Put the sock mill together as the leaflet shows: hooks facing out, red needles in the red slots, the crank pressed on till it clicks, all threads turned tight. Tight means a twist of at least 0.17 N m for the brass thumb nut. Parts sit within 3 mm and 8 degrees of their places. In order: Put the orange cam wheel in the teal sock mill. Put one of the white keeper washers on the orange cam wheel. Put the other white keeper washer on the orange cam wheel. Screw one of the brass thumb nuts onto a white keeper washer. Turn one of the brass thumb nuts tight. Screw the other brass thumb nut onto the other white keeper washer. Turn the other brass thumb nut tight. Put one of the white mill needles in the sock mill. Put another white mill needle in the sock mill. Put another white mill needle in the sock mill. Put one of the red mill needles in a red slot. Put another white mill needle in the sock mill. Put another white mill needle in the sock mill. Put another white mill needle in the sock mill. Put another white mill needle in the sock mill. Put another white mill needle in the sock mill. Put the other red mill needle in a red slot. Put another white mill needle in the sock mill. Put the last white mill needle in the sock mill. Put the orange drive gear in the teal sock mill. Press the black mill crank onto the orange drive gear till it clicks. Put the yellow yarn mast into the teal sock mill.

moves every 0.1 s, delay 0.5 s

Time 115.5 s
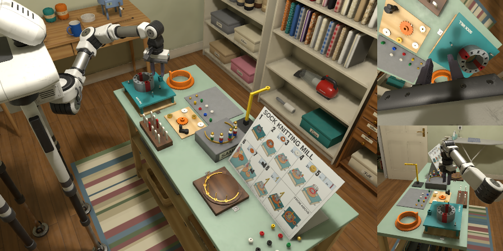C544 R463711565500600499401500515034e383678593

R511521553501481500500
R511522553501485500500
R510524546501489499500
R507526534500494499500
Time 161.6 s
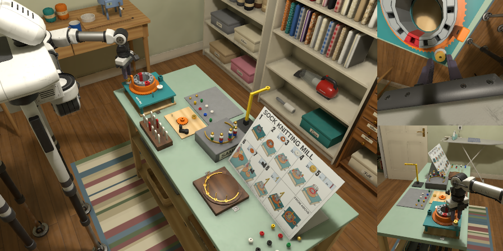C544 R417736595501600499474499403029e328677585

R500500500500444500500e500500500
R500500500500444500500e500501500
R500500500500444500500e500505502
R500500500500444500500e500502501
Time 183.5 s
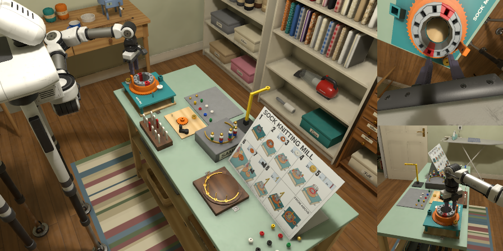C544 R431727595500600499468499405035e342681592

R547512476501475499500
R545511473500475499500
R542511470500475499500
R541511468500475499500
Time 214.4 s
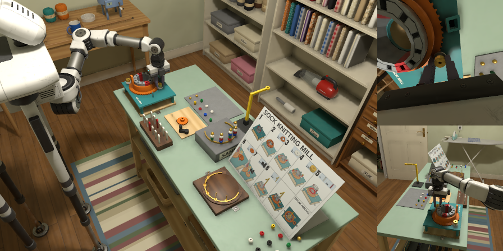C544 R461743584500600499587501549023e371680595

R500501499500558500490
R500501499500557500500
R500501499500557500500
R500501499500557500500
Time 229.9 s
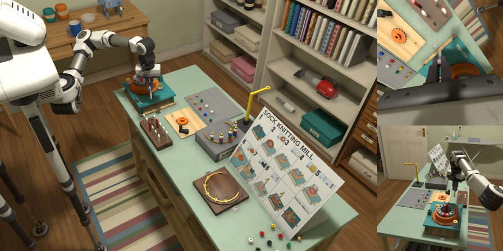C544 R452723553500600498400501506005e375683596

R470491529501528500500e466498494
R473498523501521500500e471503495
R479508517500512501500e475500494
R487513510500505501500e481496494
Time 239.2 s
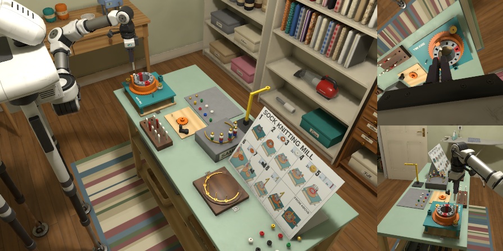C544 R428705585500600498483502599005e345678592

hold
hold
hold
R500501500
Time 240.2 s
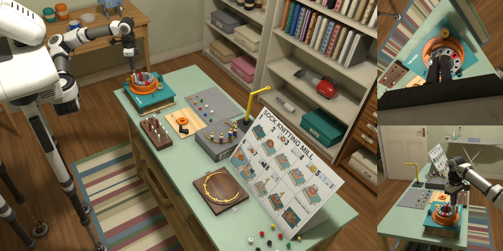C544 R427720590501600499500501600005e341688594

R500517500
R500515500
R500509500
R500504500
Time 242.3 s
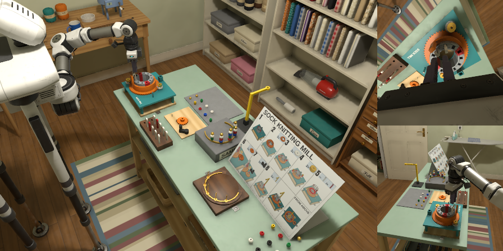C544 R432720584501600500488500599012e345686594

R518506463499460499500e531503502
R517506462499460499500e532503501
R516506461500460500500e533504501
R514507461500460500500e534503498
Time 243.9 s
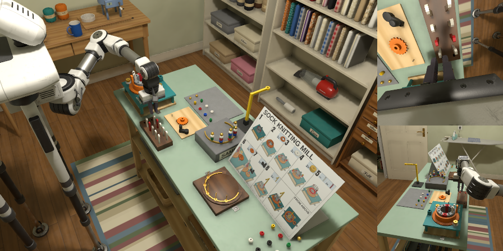C544 R457739525499600500414499450012e395680590

R501510500
R501515500
R500517500
R500514500
R500509500
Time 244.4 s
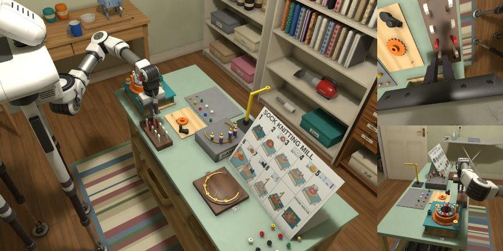C544 R457741525500600499414499450012e396682591

hold
hold
hold
R500500501501500500488
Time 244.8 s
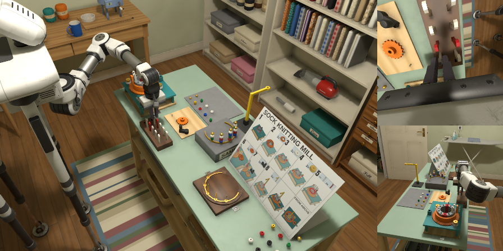C544 R458747525500600499414499449012e396685591

hold
R500500500500500500500
hold
hold
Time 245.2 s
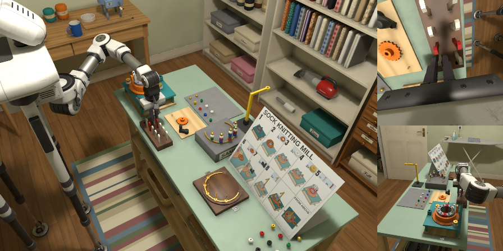C544 R458749525500600498414499449012e396686592

hold
R500494500
R500484500
R501474505500497500500
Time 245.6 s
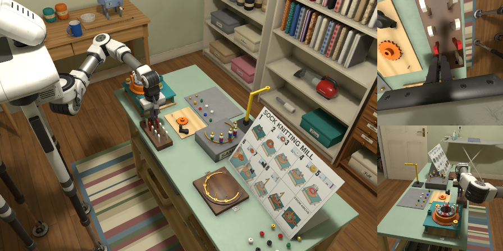C544 R458749525500600499414499449005e396686592

R502467513500493500500
R502467523500484500500
R503472532500473500500
R502477535500464500500
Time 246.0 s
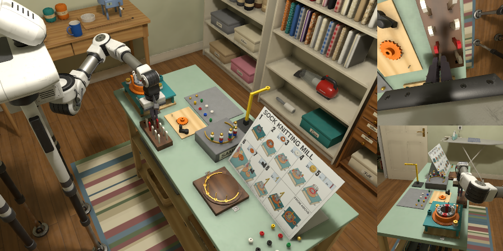C544 R458747525500600499414499449005e396685592

R501481533500459500500e481497504
R499482531500457500500e483500504
R498484531500456500500e481491500
R496483530501456500500e481487498
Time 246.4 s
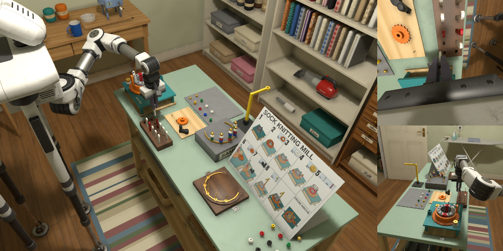C544 R458734533500600499424499435005e391679591

R495482528500456500500e484497501
R494482529500456500500e483494499
R492483529500456501500e481487496
R490482527500456501500e483494499
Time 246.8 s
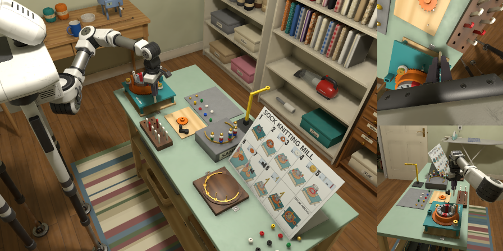C544 R459726547500600499476499403005e382676592

R489483527501456500500e483495499
R488484528501456500500e481492497
R486483526500456500500e482496498
R485484525500456500500e481494496
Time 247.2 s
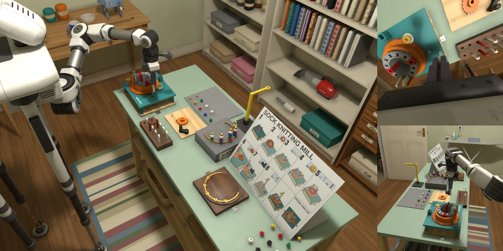C544 R456718560500600499541499409005e374673592

R483486526500456500500e479489493
R481487526500456500500e480497497
R480489525500456500500e480498497
R478493525500456501500e480501498
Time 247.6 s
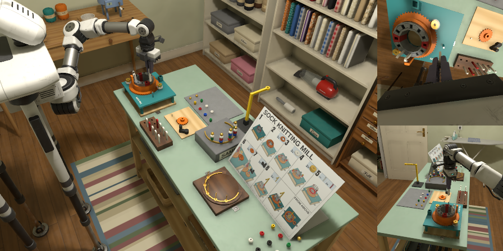C544 R451711571500600499588500453005e366669591

R476496524500457501500e478502497
R475504523500459500500e476506498
R474515522500462500500e473508498
R479526517500470500500e477509498
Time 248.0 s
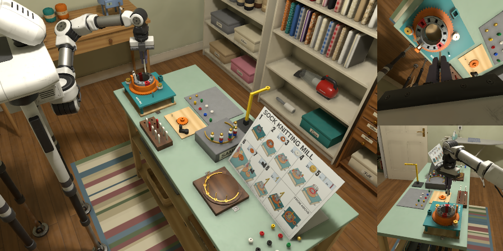C544 R443705582501600499599499517005e357667589

R488533509500481500500e484510500
R495531503500491501500e492510502
R499522501
R500513500
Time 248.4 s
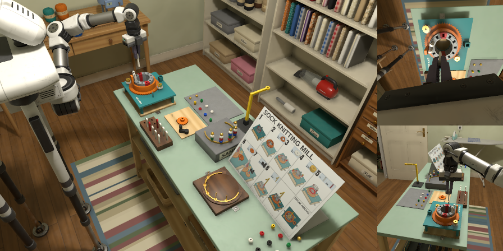C544 R433705592501600499570500572005e348668588

hold
hold
hold
R501501500
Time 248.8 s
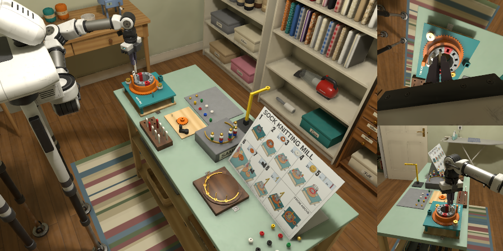C544 R428717596500600499550501587005e340672588

R501503499
R501504499
R501505500
R500508500
R500511500
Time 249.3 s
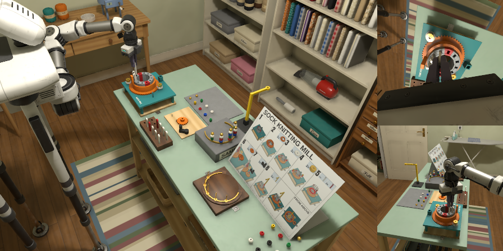C544 R428719596500600499550501587005e340674588

R500515500
R500517500
R500514500
R500509500
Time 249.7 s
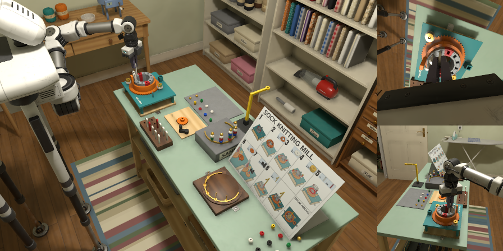C544 R429721596500600499550501587005e340674589

hold
R500501500
hold
hold
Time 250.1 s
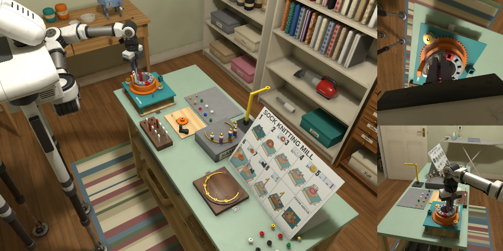C544 R429728595500600499550501587005e340677590

R500501500500500500510
R500501500500500500507
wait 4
R500494500
R500484500
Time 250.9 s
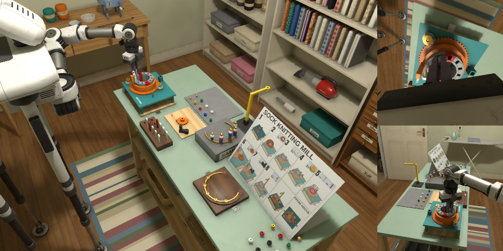C544 R429729595500600499550501587005e339678590

R503477497500501500500
R507476491500503500500
R514483482500512500500
R521493473500524500500e521503507
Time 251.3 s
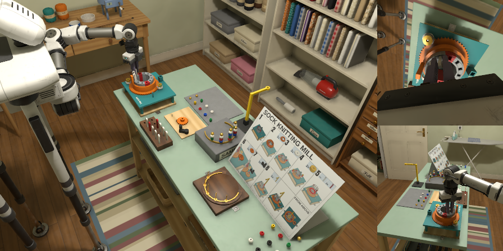C544 R429730595500600499550501587012e339678590

R523501469500533500500e525510510
R521504470500540500500
R518504472500543500500
R516504473499544500500
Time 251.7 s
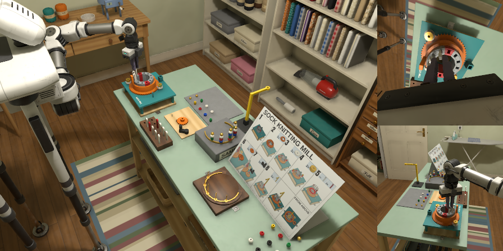C544 R430721594500600499552501586012e341674589

R516504473499544500500
R515504473500545500500
R514504472500545499500e521505503
R514505472500544499500e521499500
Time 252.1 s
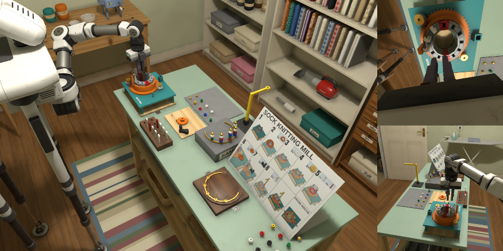C544 R439720582500600500584500554012e351676592

R513504472500544500500
R512504471500545500500
R512504471499545500500e526509501
R511504471499544500500e523497497
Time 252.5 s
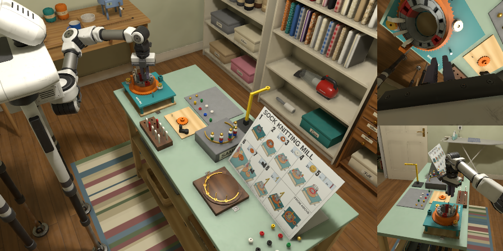C544 R446722570500600499600500490012e362681595

R510504471500544500500e523497496
R509504470500544500500e527506497
R509504470500544500500e527508497
R509504470500545500500e523497494
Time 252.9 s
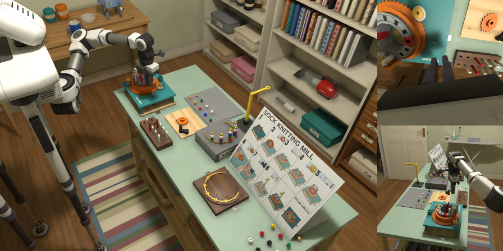C544 R451724558500600500572500430012e372683596

R507505470499545500500e523498493
R506506470499544500500e526507494
R506510469500542500500e530513493
R506514467500540500500
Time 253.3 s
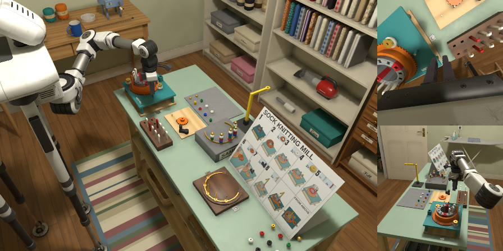C544 R456725545500600499514499401012e383684595

R505520469500532500500
R503525477500520500500
R502525486499511500500
R501519494
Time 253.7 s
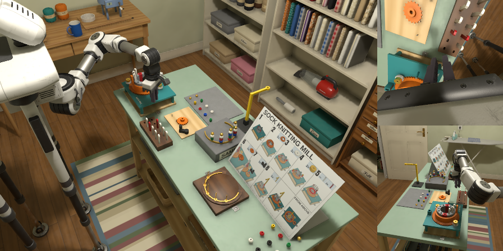C544 R459727533499600499450499414012e394684592

R500512499
hold
hold
hold
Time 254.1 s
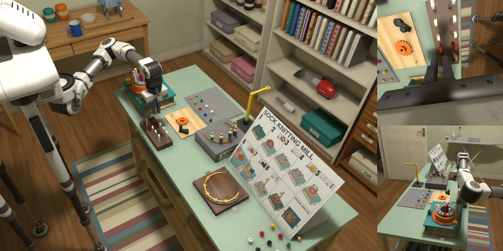C544 R461736520499600500416499446012e405691589

R500504500
R501509500
R501514500
R500517500
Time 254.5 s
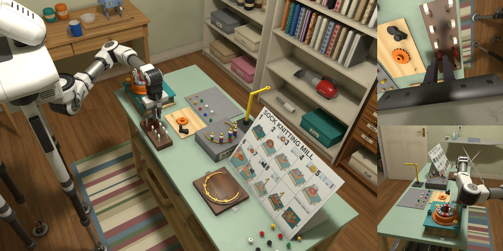C544 R462741519499600499414499449012e406694589

R499514500501500499500
R500509500
hold
R500501500
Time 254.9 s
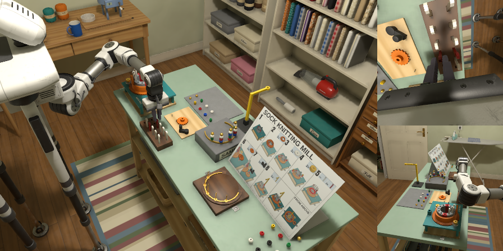C544 R462744519499600499414499449012e406695589

hold
hold
R500500500500500500488
hold
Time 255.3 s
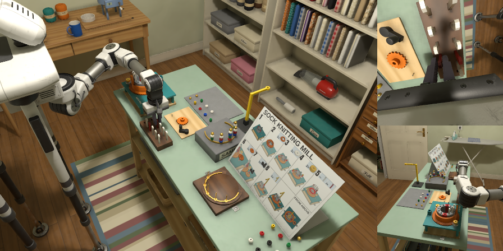C544 R462749519500600499414500449012e407697590

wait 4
R500498500
R500489500
R500478502499499500500
R502471510499496500500
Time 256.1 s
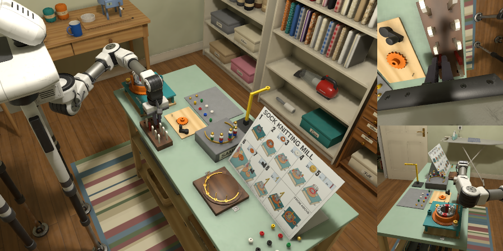C544 R462749519500600499414500449006e407697590

R504470520500491500500
R505475532500481501500
R505480540500470501500
R504484541500463500500e475489507
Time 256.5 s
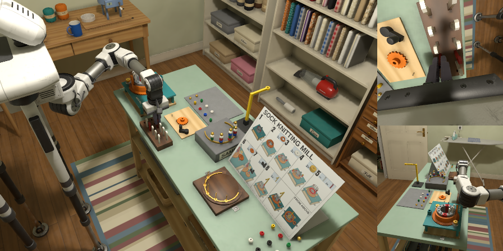C544 R462747519500600499414500449005e407696589

R502487538501460500500e477490506
R500488537501458500500
R498488537500458500500
R496488536500458500500
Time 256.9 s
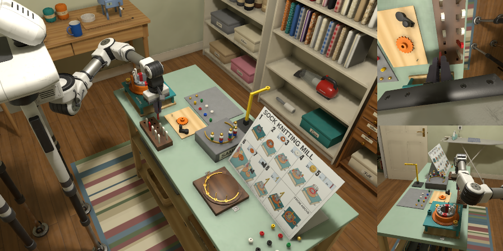C544 R463735527500600499423499436005e401690591

R495487536501458500500
R493487535501458500500
R490487535500458500500
R488487535500458500500
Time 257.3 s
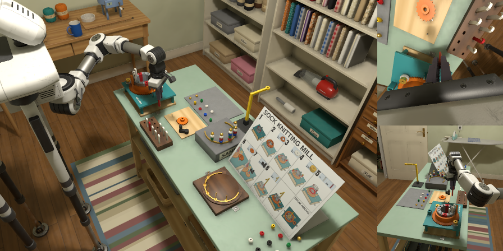C544 R464729544500600499471499404005e390685593

R487487533500458500500
R485487532500458500500
R483487532500458500500
R481487531500458500500e478498499
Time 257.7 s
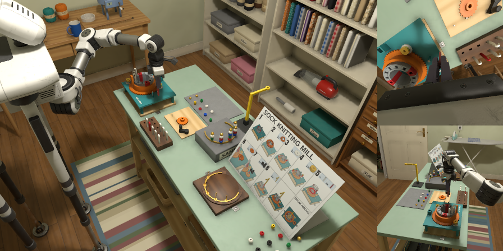C544 R462724559500600499533499406005e380679594

R479487530500458501500e479503501
R478489530500458501500e477496497
R476490529500459500500
R472493529500464500500
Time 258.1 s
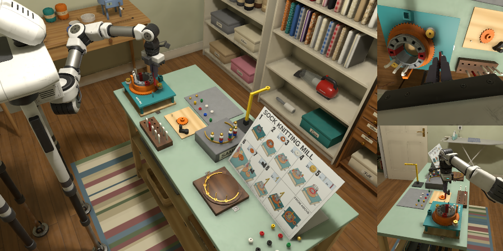C544 R456718573500600499583499444005e369672592

R470499529500470501500e474507499
R475510523500479501500e479518504
R482520516500488500500
R491520508
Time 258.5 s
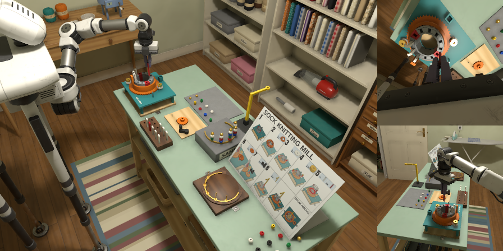C544 R447713587500600499600500503005e359670591

R497515503
R500508500
hold
hold
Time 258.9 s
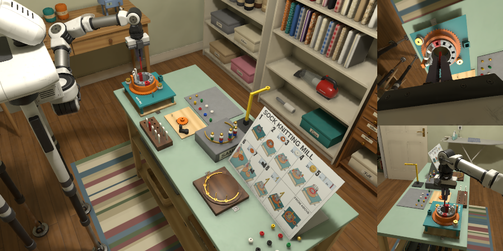C544 R435713598501600498588500547005e348672590

R500501500
R500503500
R500504500
R500506500
